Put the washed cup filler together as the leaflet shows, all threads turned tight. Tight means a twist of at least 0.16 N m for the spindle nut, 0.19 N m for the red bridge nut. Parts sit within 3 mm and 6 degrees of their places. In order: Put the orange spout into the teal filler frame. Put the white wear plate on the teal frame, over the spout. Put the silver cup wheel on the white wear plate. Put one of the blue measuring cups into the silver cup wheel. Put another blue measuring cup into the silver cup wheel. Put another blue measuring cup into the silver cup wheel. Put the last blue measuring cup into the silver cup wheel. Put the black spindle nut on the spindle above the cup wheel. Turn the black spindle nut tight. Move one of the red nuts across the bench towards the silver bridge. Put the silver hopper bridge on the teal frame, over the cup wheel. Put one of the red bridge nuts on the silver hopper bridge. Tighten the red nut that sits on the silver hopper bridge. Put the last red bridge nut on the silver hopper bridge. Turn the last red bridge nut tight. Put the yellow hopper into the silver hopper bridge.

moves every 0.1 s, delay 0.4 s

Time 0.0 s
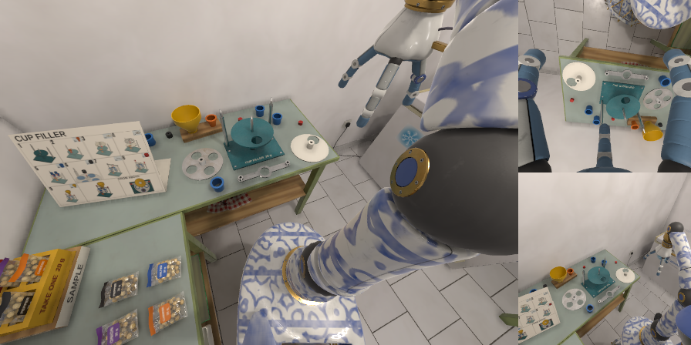C556 R563555335500600500400500501142t500418647i571541647m429541647e541529265

hold
R500497500
R500491500e500491500
R500484500e500482499
R500477500e500478500
R500473500e500479503
R500476500e500480502
R500480500e500480500
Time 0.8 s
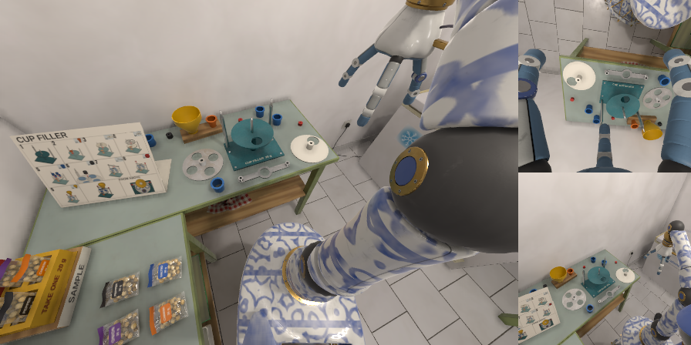C556 R563555335500600500400500501142t500418647i571541647m429541647e541529265

R501480500e500480500
R500480500e500480500
R500484500e500480497
R500492500e500485496
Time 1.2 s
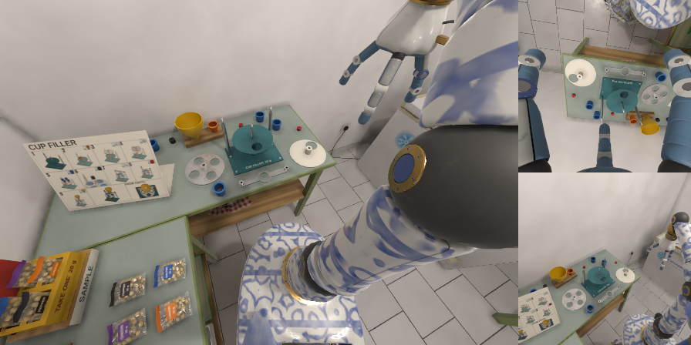C556 R563553335500600500400500501142t500418647i571541647m429541647e541530266

hold
hold
hold
hold
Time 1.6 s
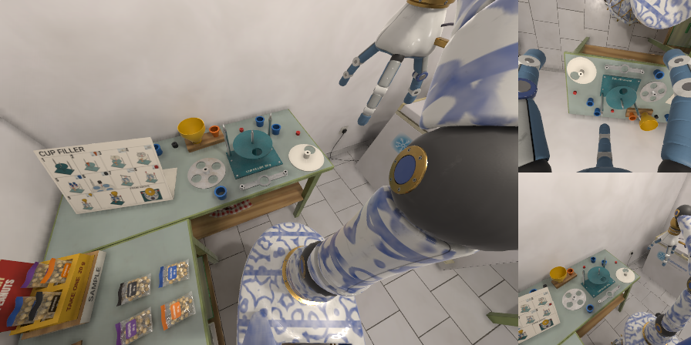C556 R563555335500600500400500501142t500418647i571541647m429541647e541529265

hold
B503500503
B509500509
B516500516
B523500523
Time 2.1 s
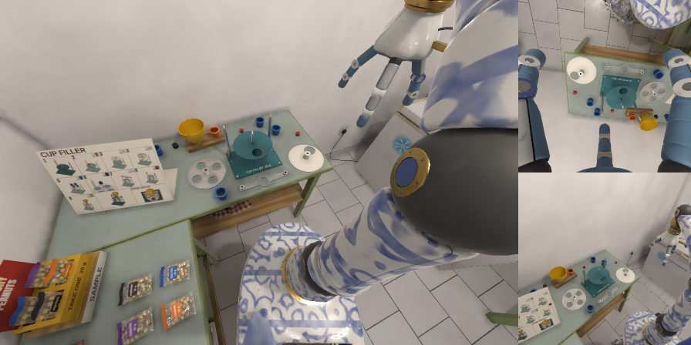C556 R563555335500600500400500501142t500418647i571541647m429541647e541529265

B530500530
B536500536
B540500540
B543501543
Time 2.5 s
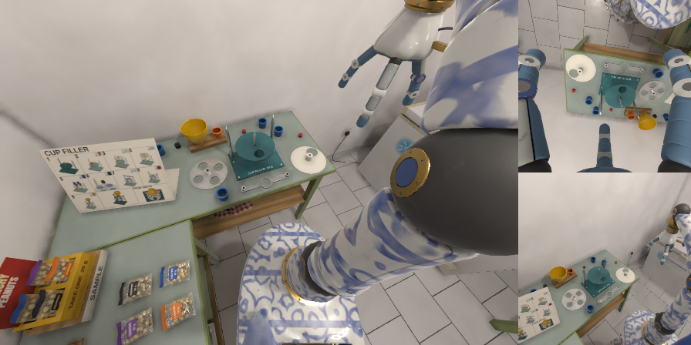C556 R563555335500600500400500501142t500418647i571541647m429541647e541529267

B543501544
B544501545
B542501543
B539501539
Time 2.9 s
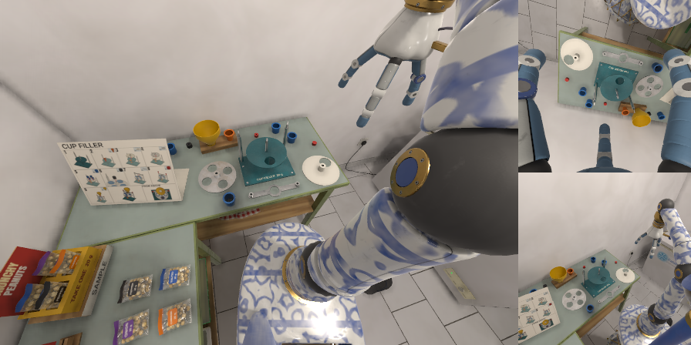C556 R563555335500600500400500501142t500418647i571541647m429541647e541529265

B535500535
B530500530
B524500524
B516500516
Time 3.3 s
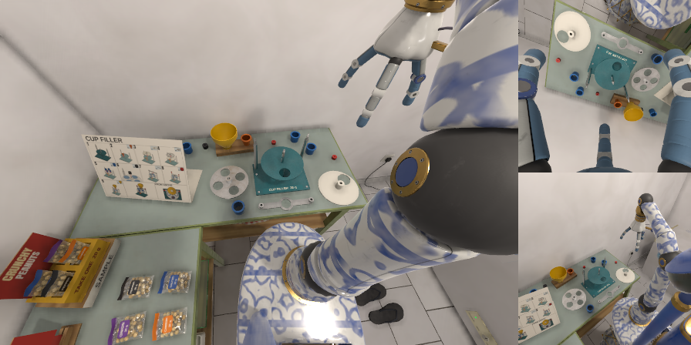C556 R563555335500600500400500501142t500418647i571541647m429541647e541529265

B508500509
hold
hold
hold
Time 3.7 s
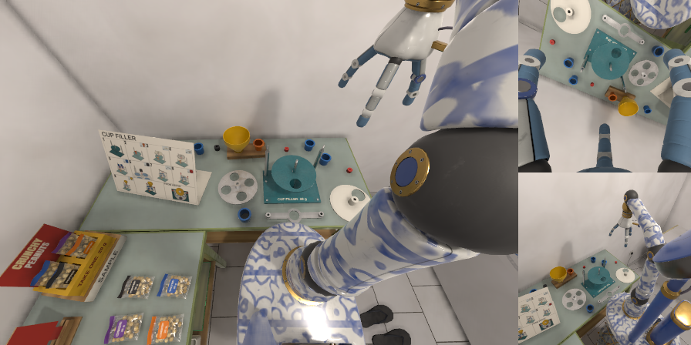C556 R563555335500600500400500501142t500418647i571541647m429541647e541529266

hold
R495507507t500503500i498499500m502499500
R490516514t500508500i493496500m507496500
R483527523t500512500i490494500m510494500
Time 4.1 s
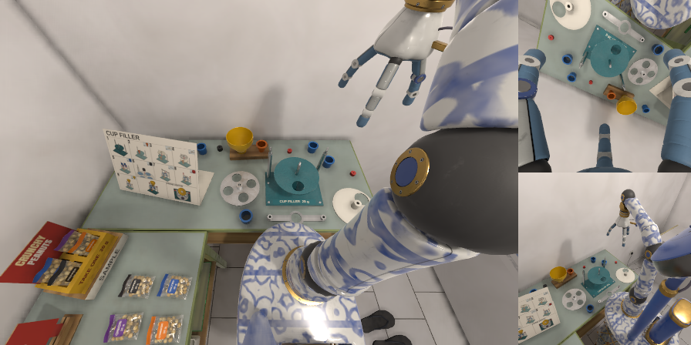C556 R563555335500600500400500501142t500418647i571541647m429541647e541529265

R478535529t500511500i491495500m509495500
R475539533t500508500i491495500m509495500
R475540534t500506500i491495500m509495500
R474541535t500505500i491495500m509495500
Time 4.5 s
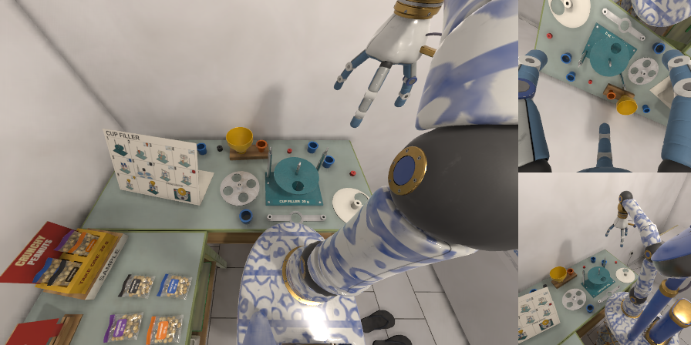C556 R560560340501600500400501501137t500424647i566538647m434538647e541529267

R474541535t500505500i491495500m509495500
R474541535t500506500i491495500m509495500
R475541534501499500500t500507500i491495500m509495500
R475541534t500508500i497498500m503498500
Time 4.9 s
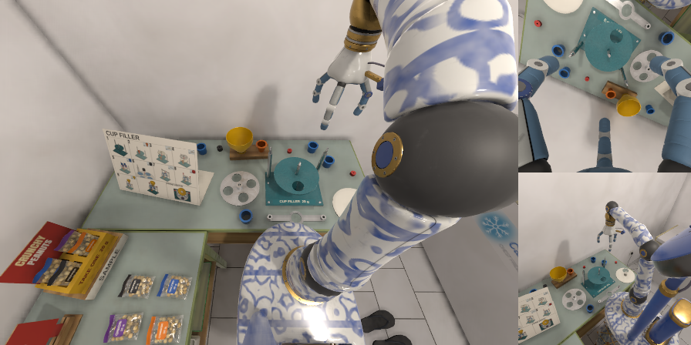C556 R548580356501600499400501501109t500436647i553531647m447531647e539530276

R475542534t500508500i496498500m504498500
R475543534t500508500
R475543534501500501500t500504499i488493498m512493498
R476543533t500497500i499499500m501499500
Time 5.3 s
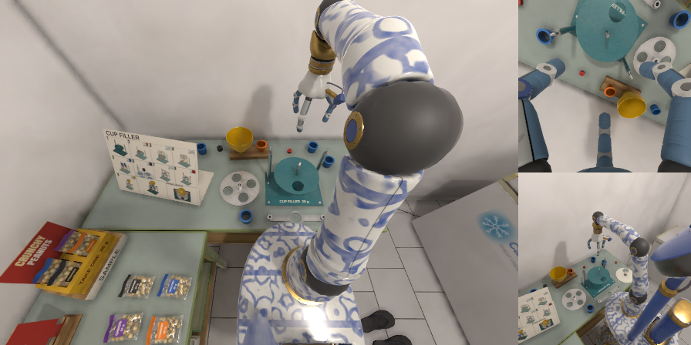C556 R537598371501600499400501500090t500444647i544526647m456526647e536534290

R477544533t500501500i501500500m499500500
R478545531t500502500
R478547531t500504500
R478547530
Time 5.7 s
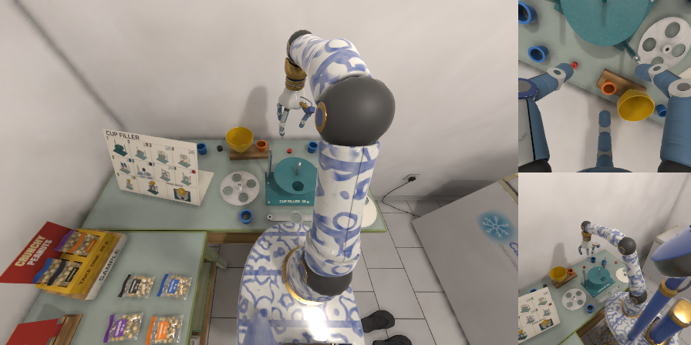C556 R526617386501600499400501500075t500450647i537522646m463522646e532542306

R479547530501499500500
R480546529
R481544527
R485535521
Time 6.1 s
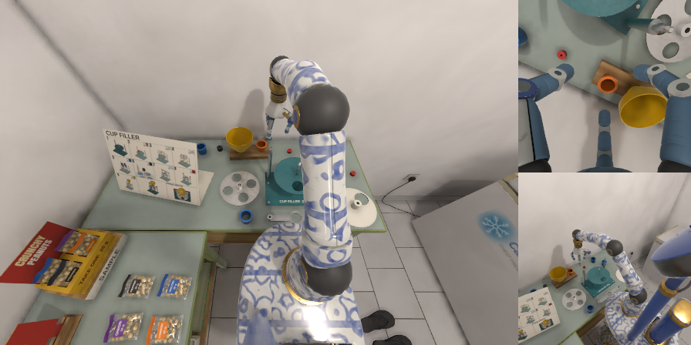C556 R518635398501600499400501500080t500451647i541524647m459524647e527556321

R490523515
R495511507
R499503502
R500500500
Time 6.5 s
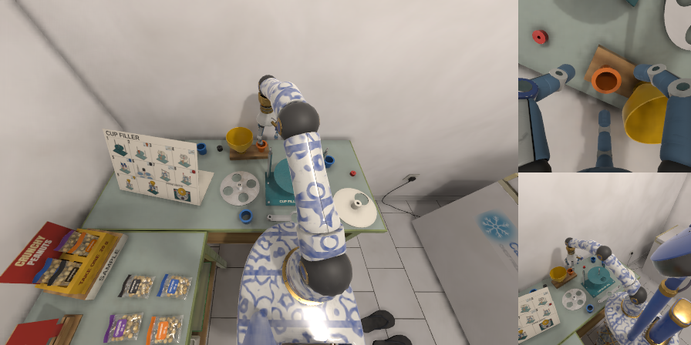C556 R509655409501600499400501499080t500452647i541524647m459524647e522573333

hold
R500501501
R499506502
R498513503
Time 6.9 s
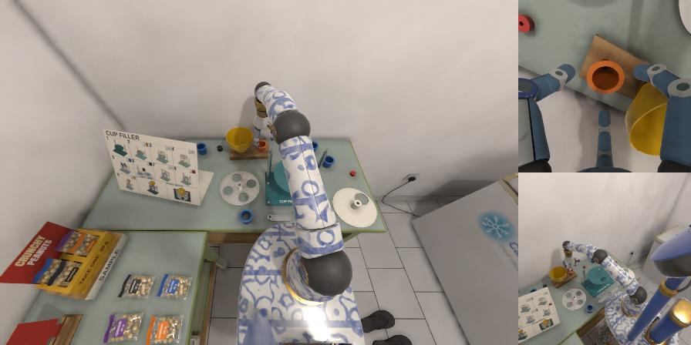C556 R507659412501600500400501499080t500452647i541524647m459524647e521577335

R497517503
R497519503
R499518501
R500514500
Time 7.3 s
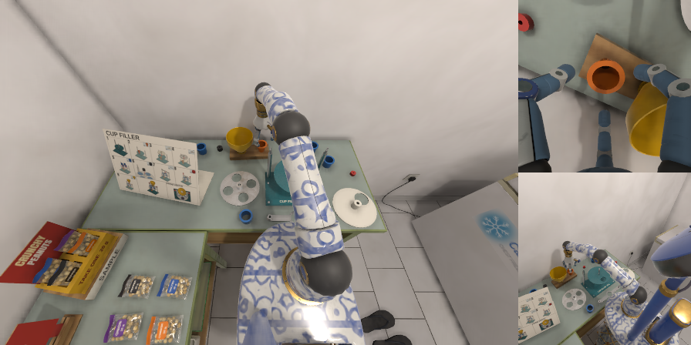C556 R507661413501600500400501499080t500452647i541524647m459524647e521579336

R500507500
R500502500
hold
Rt500503500i497499500m503499500
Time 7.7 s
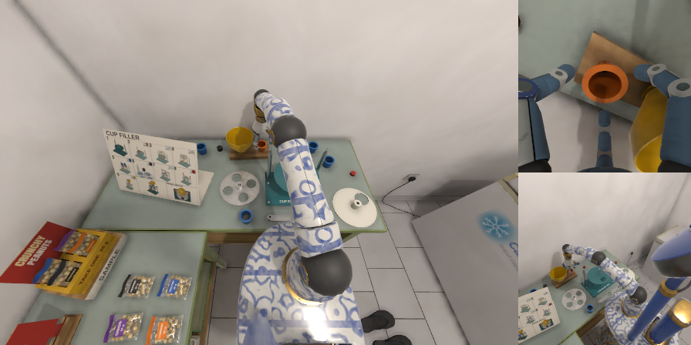C556 R506670414501600500400501499080t500452647i541524647m459524647e520583337

Rt500508500i493496500m507496500
Rt500512500i490494500m511494500
Rt500512500i490494500m510494500
Rt500512500i489494500m511494500
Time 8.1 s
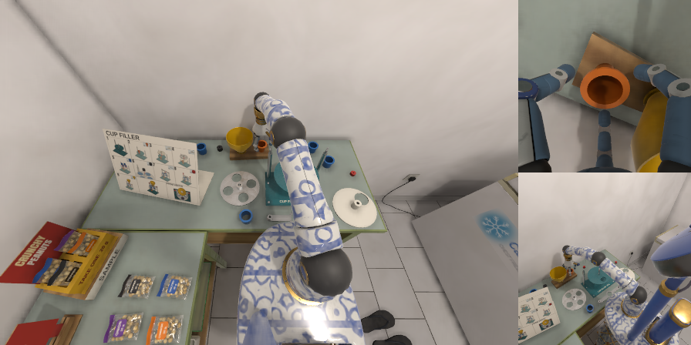C556 R506670414501600500400501499079t500452647i541524647m459524647e520583337

Rt500502499i497499499m503499499
Rt500505498i492496497m508495497
Rt500509496i487492495m513492495
Rt500511497i486491495m514491495
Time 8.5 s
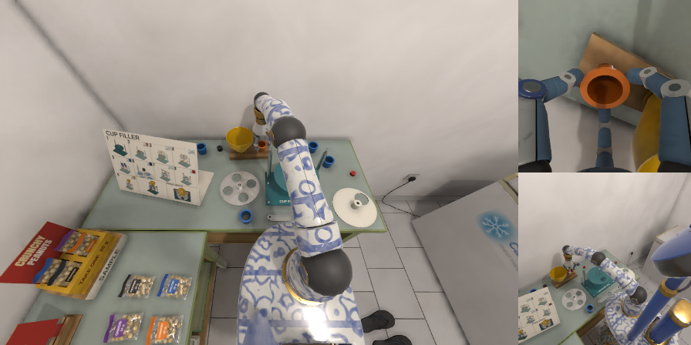C556 R506670414501600500400501499058t500464647i532519647m468519647e520583337

Ri486492496
Rm513492496
Ri486493496
hold
R500498500
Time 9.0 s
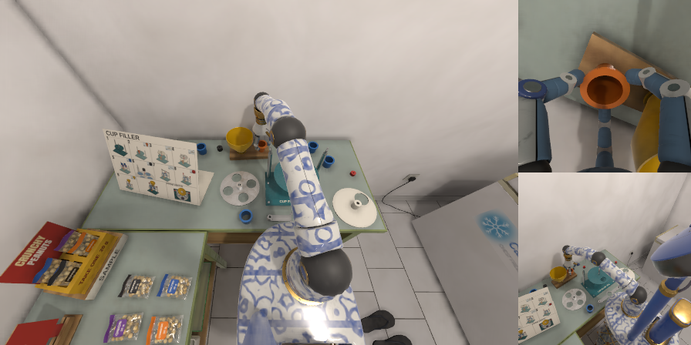C556 R506670414501600500400501499056t500464646i532518646m469518646e520583337

R500488500
R501476499e498489495
R506464494
R512457488
R522455479
R530457471
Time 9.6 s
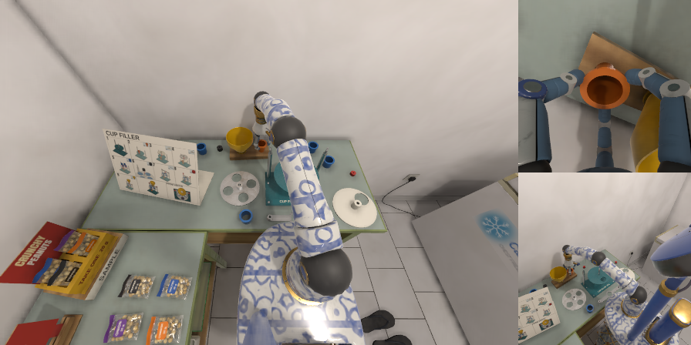C556 R506667414501600500400501499056t500464646i531518646m469518646e520581336

R534460467499499500500
R536463465499498500500
R537465463
R537466462499498500500
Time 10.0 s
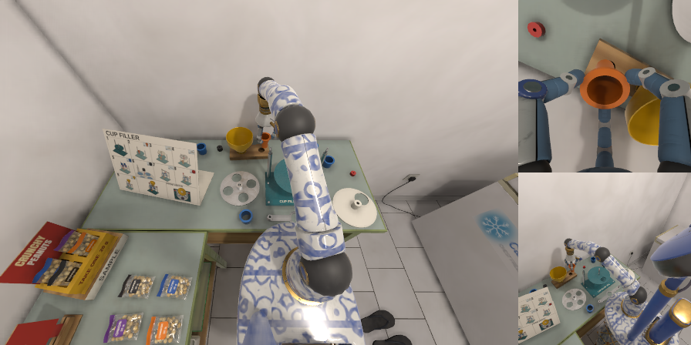C556 R513649407501600501400501499056t500464646i531518646m469518646e525562326

R536467460
R534469457499498499500
R529471453
R523474450499499499500
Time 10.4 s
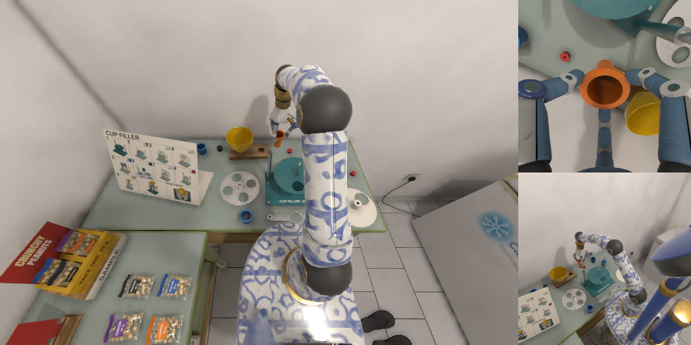C556 R530631389500600501400500496056t500464646i531518646m469518646e533545310

R515480445499498500500
R507488442
R502504448
R499522458499499499500
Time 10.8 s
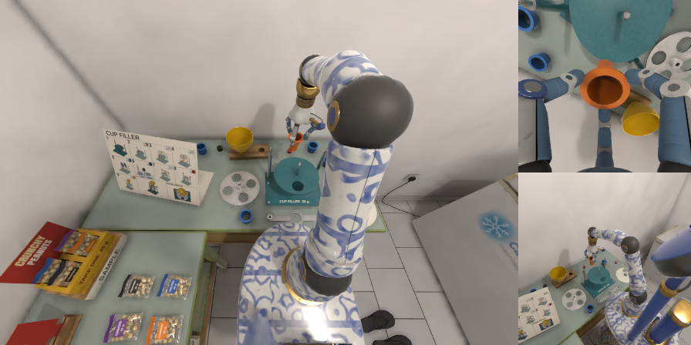C556 R542619372500600501400500495056t500464646i531518646m469518646e538534289

R499540471
R499549482
R500543492
R500530497
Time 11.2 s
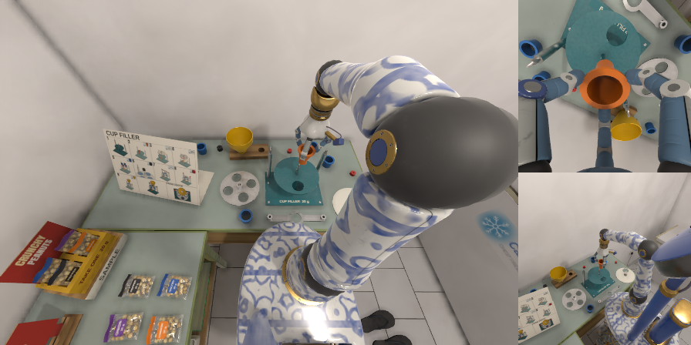C556 R545618349500600501400500493056t500464646i531518646m469518646e539529269

R500516498
hold
hold
hold
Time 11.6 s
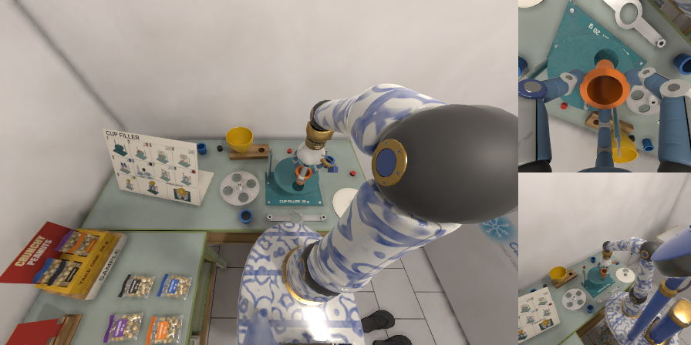C556 R544638341500600500400501492056t500464646i531518646m469518646e539530273

R499507501
R498515501
R498520501
R499523500
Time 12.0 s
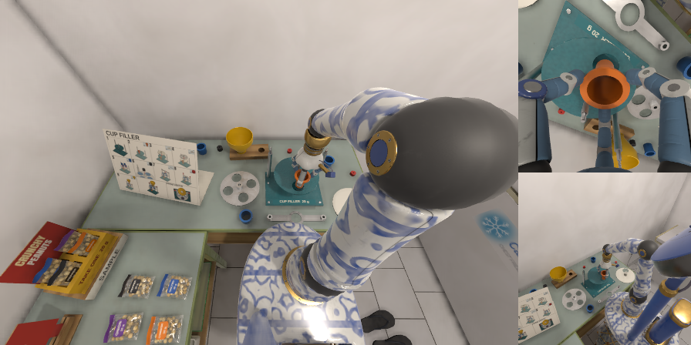C556 R544639341501600501400501492056t500464646i531518646m469518646e539530274

R500524500
R501523500
R501518500
R500512500t500508498i490494497m510494497
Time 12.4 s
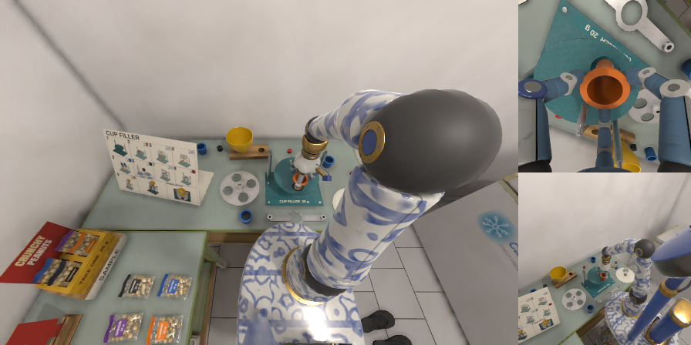C556 R543647342501600500400501492056t500464646i531518646m469518646e539531280

R500505500t500503499i497498499m503498499
Rt500499500i501500500m499500500
Rt500499500i501501500m499501500
Rt500498500i501501500m499501500
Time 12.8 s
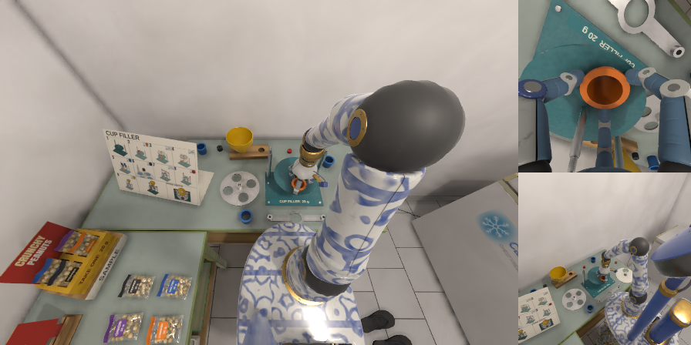C556 R544656342501600500400501492056t500464646i532518646m469518646e539533286

Rt500498500i502501500m498501500
Rt500494500i505503500m495503500
hold
hold
hold
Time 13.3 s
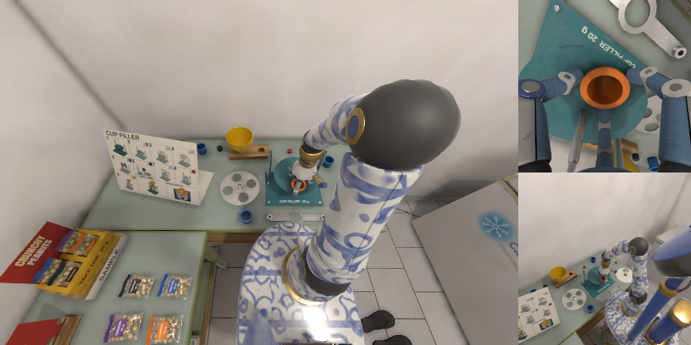C556 R544656342501600500400501492061t500462646i534519646m467519646e539533286

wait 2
R500488500
R500474499t500503500i498499500m502499500
R502461499500501500500t500508500i493496500m507496500
R505453499499504500500t500505500i496498500m504498500
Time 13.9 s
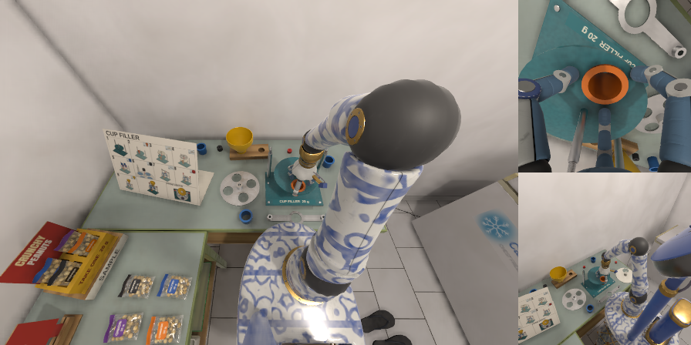C556 R544656342501600500400501492071t500457646i538522646m462522646e539533286

R510452499499510500500t500504499i494497499m506497499
R516459498500516500500t500502500i499499500m501499500
R522476497500524500500t500504500i496498500m504498500
R525493497499532500500i497498501m503498501
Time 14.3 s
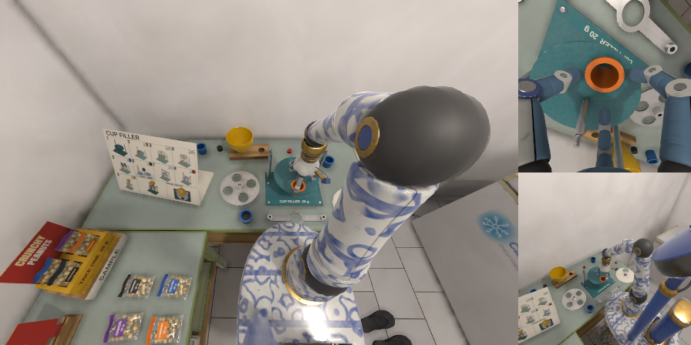C556 R544643341501600501400501494063t500461646i535520646m466520646e539530275

R526506498499536500500t500504500i496498500
R525513497500537500500t500502500i498499500m502499500
R524515496500538500500t500506499i492496498m508495498
R523515497500538500500t500501500i498499500m503498499
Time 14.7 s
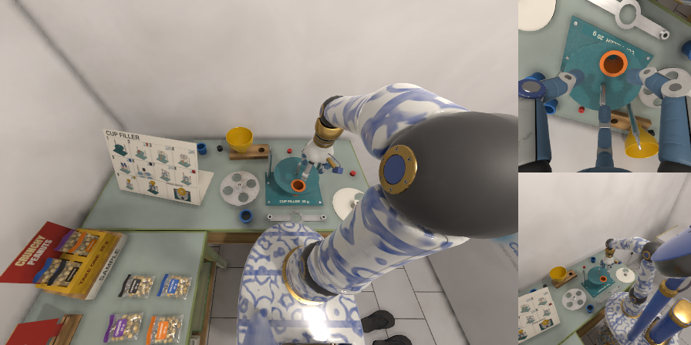C556 R552629340500600500403500524055t500465646i531518646m469518646e540529268

R521514498500538499500t500505499i493496498m507496498
R521513497500538499500t500498501i502501501m497502501
R520513497500538500500m497502501
R520513497500538500500
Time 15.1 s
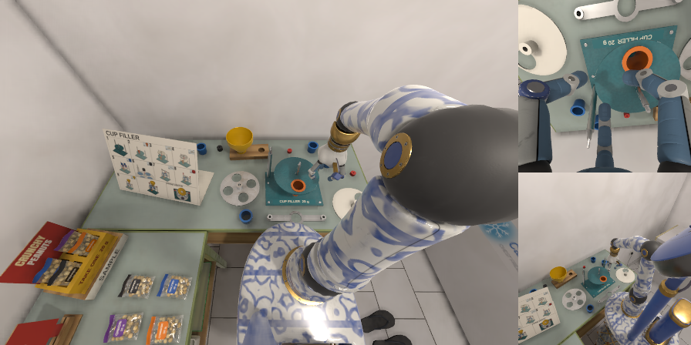C556 R563634339500600500431500572044t500470646i526515646m474515646e542530273

R520512497500538499500
R519512497500538499500t500499500
R519512497501538500500
R519513497500538500500e502504515
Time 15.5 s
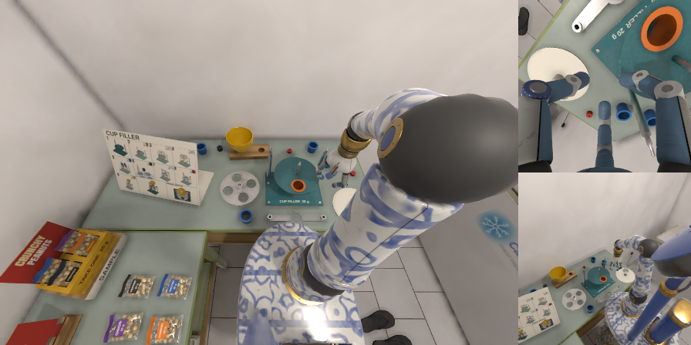C556 R573641337500600500490500599046t500469647i527515646m473516646e544531278

R519512498500537500500e501505517
R519512498500537500500
R520513497500538499500
R521513497500538499500
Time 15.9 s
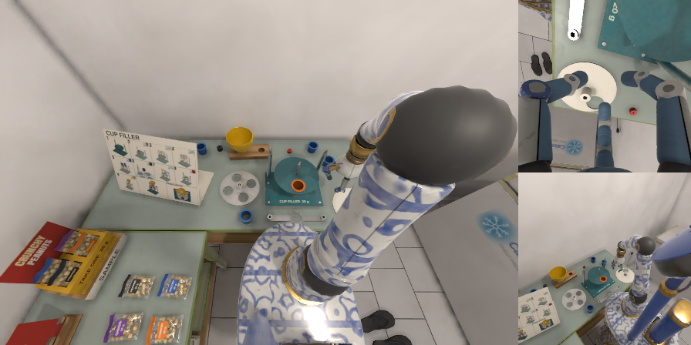C556 R581646336500600500540500591047t500468647i527516646m473516646e546532284

R521513497500538500500
R522514497500538500500
R523515497500538500500
R524516497500537499500
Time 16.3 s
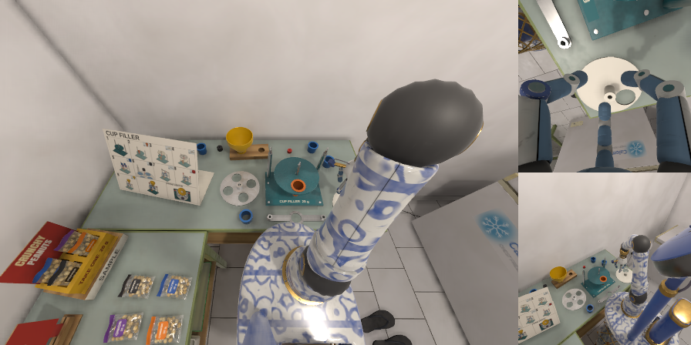C556 R589652335500600500584500554047t500468647i527516647m473516646e547535291

R527517496500537499500
R528518496501536500500
R526517496501530500500
R521513497500522499500
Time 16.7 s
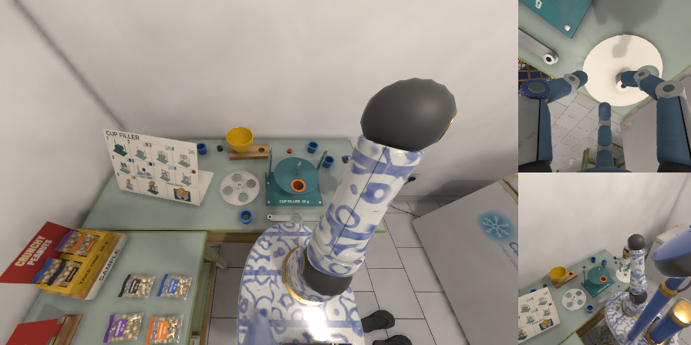C556 R599658333500600499600500499047t500468647i527516647m473516646e551540301

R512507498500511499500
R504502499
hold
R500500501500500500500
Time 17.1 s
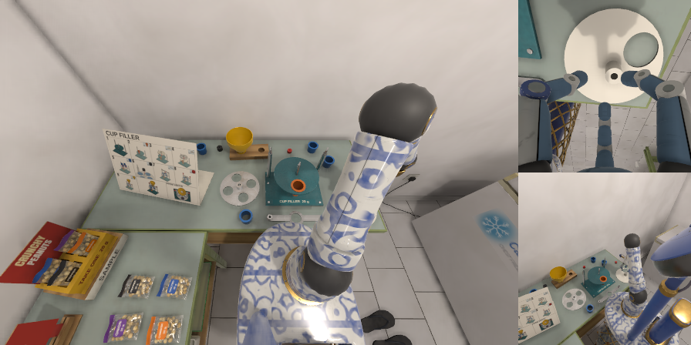C556 R611666331500600500587500451047t500468647i527516647m473516646e557547309

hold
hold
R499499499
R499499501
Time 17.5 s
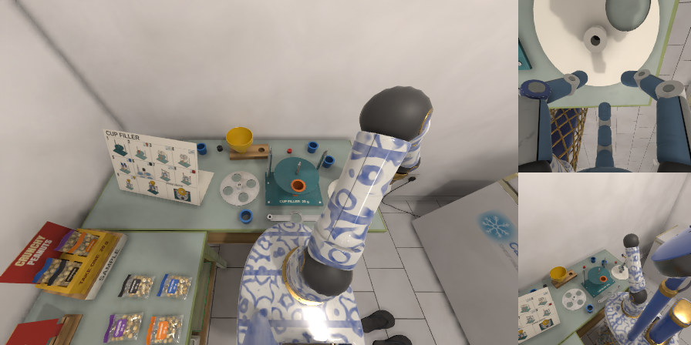C556 R613667331500600500584500446047t500468647i527516647m473516646e558547310

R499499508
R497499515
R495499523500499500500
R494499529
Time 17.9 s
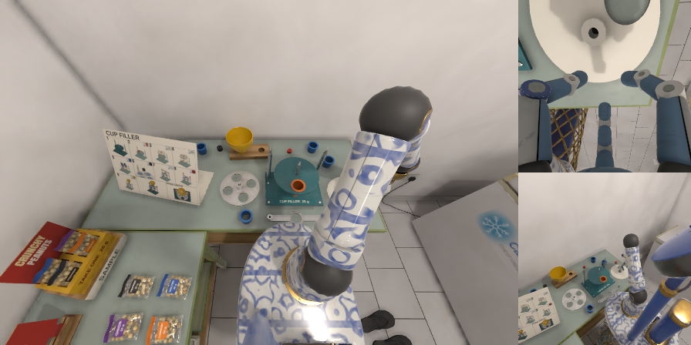C556 R613667331500600500584500446047t500468647i527516647m473516646e558547310

R495500526
R496500519
R498499510
hold
